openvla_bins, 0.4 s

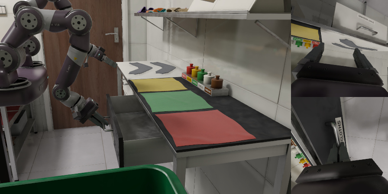R -176 116 1079, 69 62 37, -69 72 6, 10. L -197 -196 1487, 74 44 51, -43 -28 86, 94. Base. Camera 1208, 0 -95 -31

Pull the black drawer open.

120 128 126 126 126 137 0 128 128 128 128 128 128 255 128 128 128
